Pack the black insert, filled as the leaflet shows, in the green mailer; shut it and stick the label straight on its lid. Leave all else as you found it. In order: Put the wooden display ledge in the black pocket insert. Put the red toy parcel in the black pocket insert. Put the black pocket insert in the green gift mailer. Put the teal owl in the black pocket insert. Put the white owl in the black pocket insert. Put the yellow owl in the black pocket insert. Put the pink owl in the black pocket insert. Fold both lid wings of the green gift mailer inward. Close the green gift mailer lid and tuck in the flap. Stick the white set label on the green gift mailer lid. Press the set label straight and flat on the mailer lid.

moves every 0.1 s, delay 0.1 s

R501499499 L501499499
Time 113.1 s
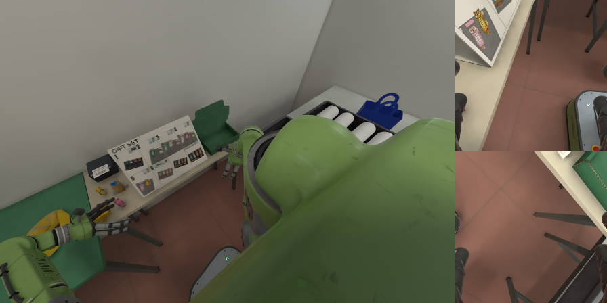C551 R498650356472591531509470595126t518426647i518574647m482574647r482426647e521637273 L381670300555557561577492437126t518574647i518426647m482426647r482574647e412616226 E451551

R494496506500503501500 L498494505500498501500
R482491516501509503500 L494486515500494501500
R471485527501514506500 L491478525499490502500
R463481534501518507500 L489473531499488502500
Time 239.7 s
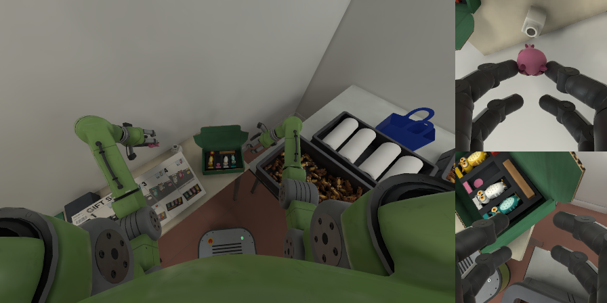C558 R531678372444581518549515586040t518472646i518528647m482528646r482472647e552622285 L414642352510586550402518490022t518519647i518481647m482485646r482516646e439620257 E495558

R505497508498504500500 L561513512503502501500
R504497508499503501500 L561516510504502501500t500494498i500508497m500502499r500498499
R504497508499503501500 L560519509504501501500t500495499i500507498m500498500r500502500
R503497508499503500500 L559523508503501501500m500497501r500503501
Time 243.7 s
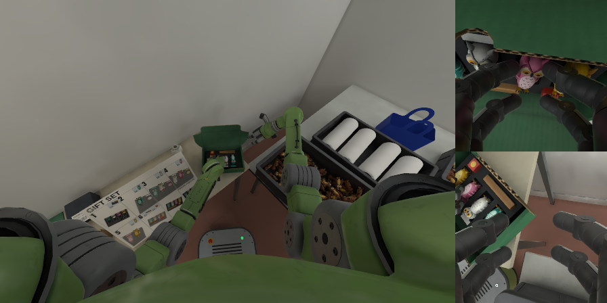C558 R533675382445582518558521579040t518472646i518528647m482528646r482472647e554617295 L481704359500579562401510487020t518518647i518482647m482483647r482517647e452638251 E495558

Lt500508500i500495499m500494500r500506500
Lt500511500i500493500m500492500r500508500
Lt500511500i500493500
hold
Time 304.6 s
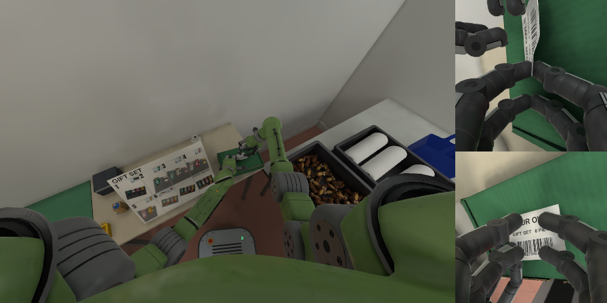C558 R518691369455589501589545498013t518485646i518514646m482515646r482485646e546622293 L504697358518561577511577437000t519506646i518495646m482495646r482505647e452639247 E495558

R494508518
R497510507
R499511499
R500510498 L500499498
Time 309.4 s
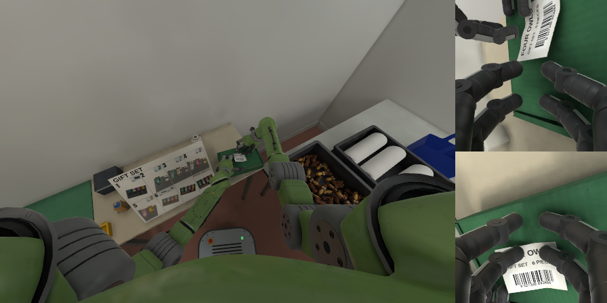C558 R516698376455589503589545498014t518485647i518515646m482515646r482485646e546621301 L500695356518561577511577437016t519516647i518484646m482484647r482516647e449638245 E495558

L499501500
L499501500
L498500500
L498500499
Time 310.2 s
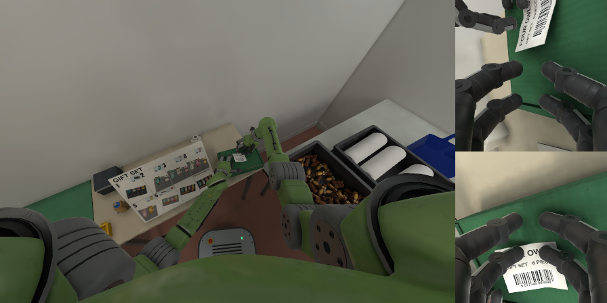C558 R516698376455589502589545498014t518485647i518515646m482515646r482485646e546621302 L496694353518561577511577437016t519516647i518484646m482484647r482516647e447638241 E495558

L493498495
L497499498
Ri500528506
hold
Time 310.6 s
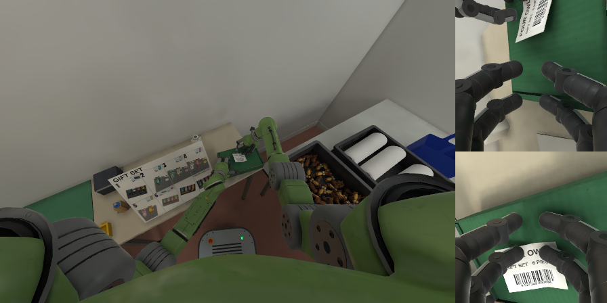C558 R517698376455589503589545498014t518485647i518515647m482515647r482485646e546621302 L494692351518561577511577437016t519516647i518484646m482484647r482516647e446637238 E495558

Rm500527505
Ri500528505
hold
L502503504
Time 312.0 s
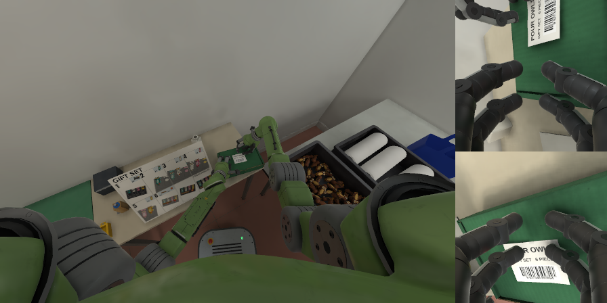C558 R517696375455589502589545498026t518485647i518528651m482528651r482485646e546621299 L495688348518561577511577437016t519516647i518484646m482484647r482516647e444636235 E495558

R501493480i500513501m500510501 L501485492
R501498467i500503500m500495499 L500493495
R500506472i500483497m500481497
R499513487i500478496m500479496
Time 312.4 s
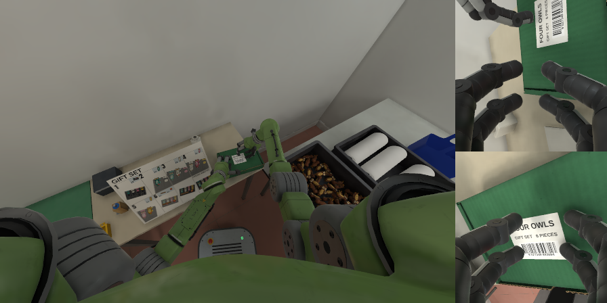C558 R517695365455589502589545498034t518485647i518535651m482532650r482485646e545623289 L494684346518561577511577437016t519516647i518484646m482484647r482516647e442635233 E495558

R499518497i500479495m500484496
R500518500i500488497
R500513499i500495499m500497499 L500501501
hold
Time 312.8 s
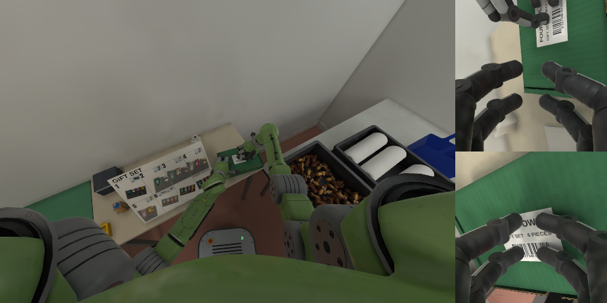C558 R517700366455589502589545498008t518485647i518509644m482510644r482485646e545625290 L494684346518561577511577437016t519516647i518484646m482484647r482516647e443635233 E495558

R498497497i500505503m500505503e500503497
R497486498i500507503m500507503e500500497
R498485506i500507503m500506503e500496505
R500493514i500503501m500502501
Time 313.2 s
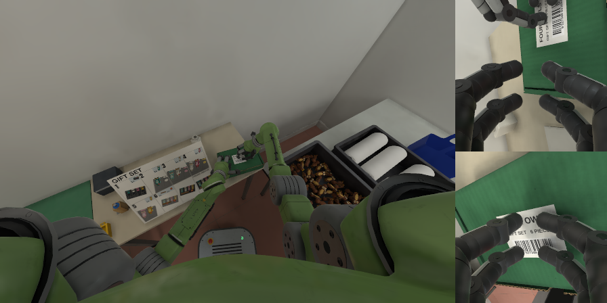C558 R517696366455589501589545498013t518485646i518515647m482516647r482485646e545624289 L494684346518561577511577437016t519516647i518484646m482484647r482516647e443635233 E495558

R501509511i500501500m500499500
R501518505
R500516499
R500509497
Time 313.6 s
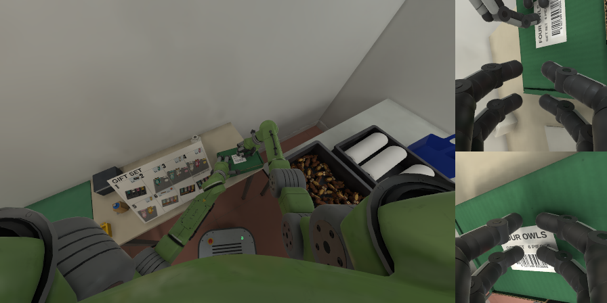C558 R517700370455589502589545498009t518485646i518510644m482510645r482485646e545624295 L494684346518561577511577437016t519516647i518484646m482484647r482516647e442635233 E495558

R498497496i500506503m500506502
R497487496i500508504m500508503
R489486495i500507503m500507502
R480493493i500502500m500502500
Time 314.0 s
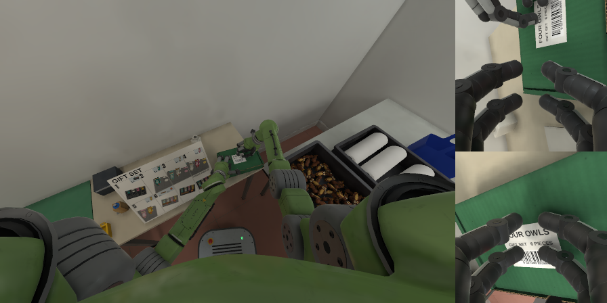C558 R515696369455589501589545498015t518485646i518516648m482516647r482485646e545623292 L494684346518561577511577437016t519516647i518484646m482484647r482516647e443635232 E495558

R484508492i500499499m500499500
R493518496
R499517498
R500509499m500502501
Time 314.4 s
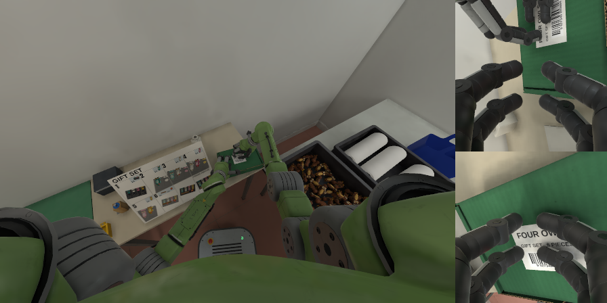C558 R511700368455589502589545498009t518485646i518510644m482511645r482485646e543624293 L494684346518561577511577437016t519516647i518484646m482484647r482516647e443635234 E495558

R499498498i500505503m500505502
R498487497i500507503m500507503
R499486491i500507503m500507502
R499492484i500502501m500502501
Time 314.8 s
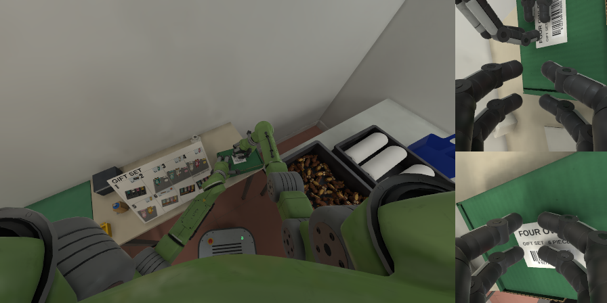C558 R511696366455589501589545498014t518485646i518516647m482516647r482485646e543623289 L494684346518561577511577437016t519516647i518484646m482484647r482516647e443635232 E495558

R500508484m500499500
R500518492i500498499
R500516499
R500509499
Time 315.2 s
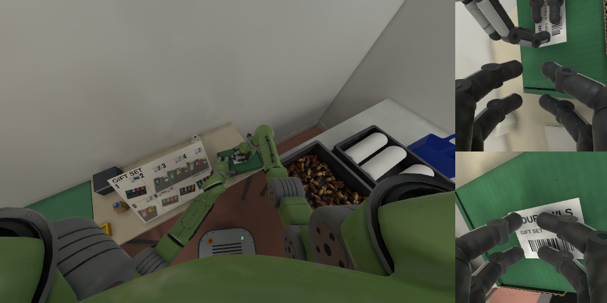C558 R511700364455589502589545498009t518485646i518510645m482511645r482485646e543625289 L494684347518561577511577437016t519516647i518484646m482484647r482516647e442635234 E495558

R499498499i500506502m500505502
R497487498i500507503
R489486496i500507503m500506502
R480493492i500502501m500502500
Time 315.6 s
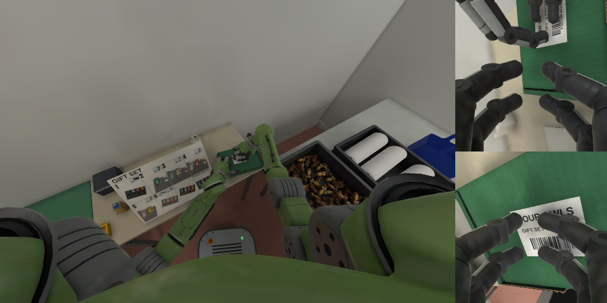C558 R510696362455589501589545498015t518485646i518516647m482515647r482485646e543624285 L494684346518561577511577437016t519516647i518484646m482484647r482516647e443635232 E495558

R483508492i500499500m500500499
R493518496m500499499
R500516499m500499500e500507504
R501508499i500503501e500505501
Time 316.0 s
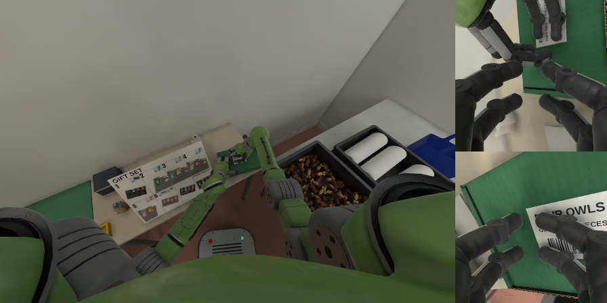C558 R506699362455589502589545498008t518485646i518509644m482511644r482485646e542626287 L494683346518561577511577437016t519516647i518484646m482484647r482516647e443635234 E495558

R499497499i500507503m500504503e500501499
R498486500i500509503m500506503e500497498
R499486507i500508503m500506503
R501493513i500502500m500501500
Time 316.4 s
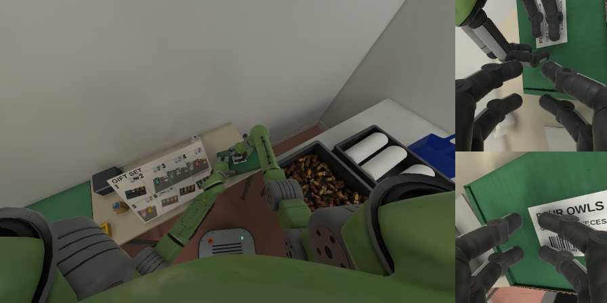C558 R505696362455589501589545498015t518485646i518516647m482516647r482485646e542625286 L494684346518561577511577437016t519516647i518484646m482484647r482516647e443635233 E495558

R501508511i500499500
R501518505
R501516500
hold
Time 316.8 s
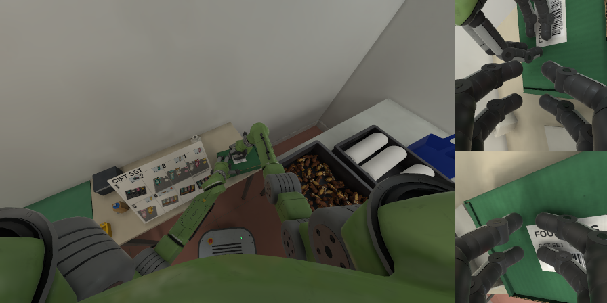C558 R506699366455589501589546498008t518485646i518509644m482510644r482485646e541625291 L494684346518561577511577437016t519516647i518484646m482484647r482516647e442635233 E495558

R499497497i500507503m500506503
R498485497i500509503m500508503
R499476499i500508503m500507503
R500473499i500502500m500501500
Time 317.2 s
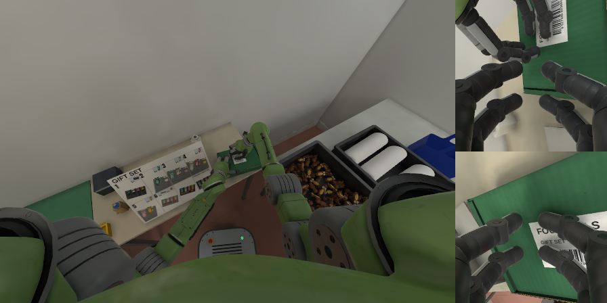C558 R506694365455589501589545498015t518485646i518516647m482516647r482485646e542624289 L494684346518561577511577437016t519516647i518484646m482484647r482516647e443635232 E495558

R500482497i500499499
R500492498i500498499m500498499
hold
hold
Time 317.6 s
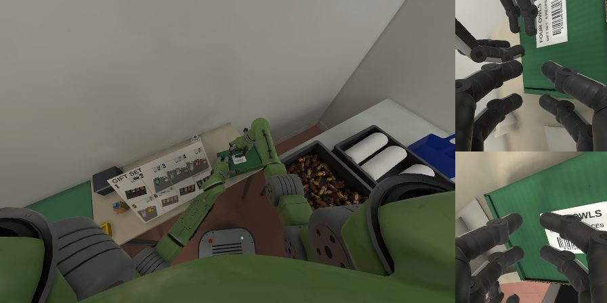C558 R505690366455589501589545498014t518485646i518516646m482516647r482485646e541622289 L494684346518561577511577437016t519516647i518484646m482484647r482516647e443635233 E495558

hold
hold
L500499498
L499498496
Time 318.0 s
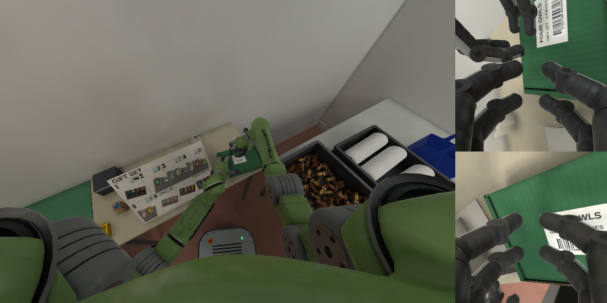C558 R506690365455589501589545498014t518485646i518515646m482515647r482485646e542622288 L494684346518561577511577437016t519516647i518484646m482484647r482516647e443635232 E495558

L499497496
hold
hold
hold
R511492492t500494500i500506500m500506500r500494500 L502496488499493509500t500505500i500494500m500495500r500505500
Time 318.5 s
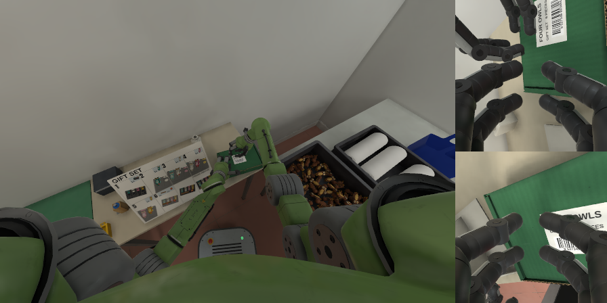C558 R506690366455589501589545498014t518485646i518515646m482515647r482485646e542622289 L494683345518561577511577437016t519516647i518484646m482484647r482516647e442635232 E495558

R523484484t500488500i500511500m500511500r500489500 L504489479500486516500t500511500i500489500m500489500r500511500
R534477476t500488500i500512500m500512500r500488500 L505483485501487515500t500511500i500489500m500489500r500511499
R540473471 L503483498501492508500i500492500
R542471469499500500500 L497484510500500500500
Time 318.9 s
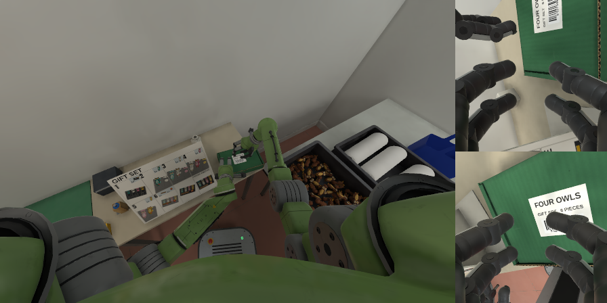C558 R516683359455589502589545498036t518474647i518525646m482525647r482475647e546621279 L495679340496562578506578438036t519527647i518475647m482474647r482526647e444634237 E495558

R541472469 L492483515500506493500
R536476473e507494481 L489484511500510488500
R529480479499499500500 L490484504500512486500
R516488488 L494489500501508491500
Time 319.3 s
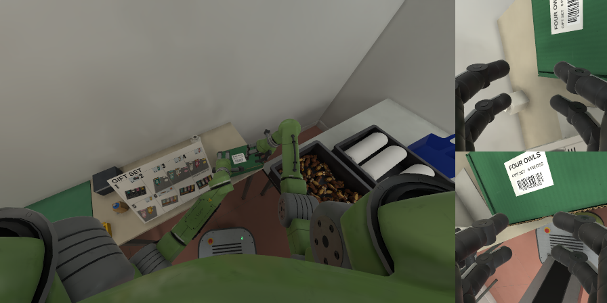C558 R532673348455589502589545497040t518472647i518528647m482528647r482472647e549619270 L492673345510562578509577437040t519528647i518472647m482472647r482528646e442632232 E495558

R506495495
hold
hold
hold
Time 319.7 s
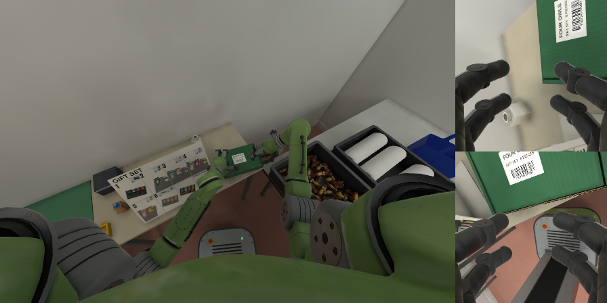C558 R535671346455589501589545498040t518472647i518528647m482528647r482472647e549618270 L492671345517561577510577437040t519528647i518472647m482472647r482528646e441632231 E495558

hold
hold
hold
hold
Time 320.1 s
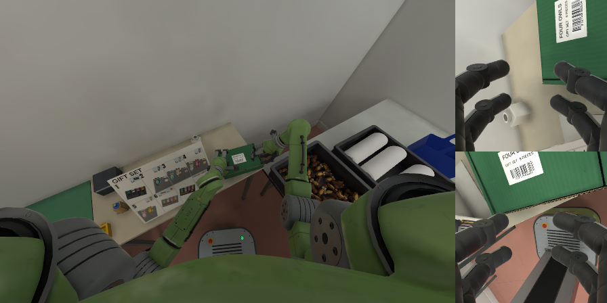C558 R535671346455589501589545498040t518472647i518528647m482528647r482472647e549618270 L492671345517561577510577437040t519528647i518472647m482472647r482528646e441632230 E495558

hold
hold
hold
hold
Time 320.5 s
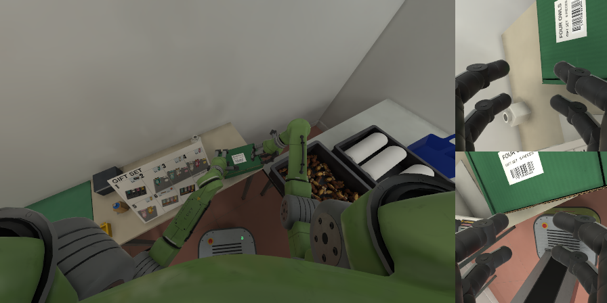C558 R535671346455589501589545498040t518472647i518528647m482528647r482472647e549618270 L492671345517561577510577437040t519528647i518472647m482472647r482528646e441632231 E495558

hold
hold
hold
hold
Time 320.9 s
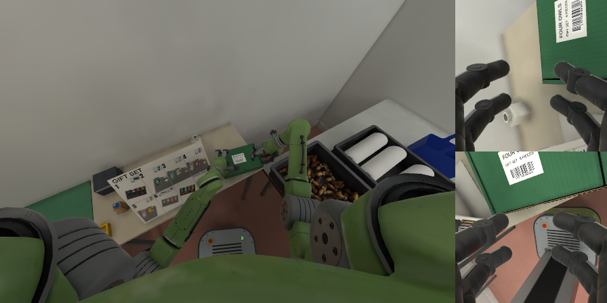C558 R535671346455589501589545498040t518472647i518528647m482528647r482472647e549618270 L492671345517561577510577437040t519528647i518472647m482472647r482528646e441632231 E495558

done
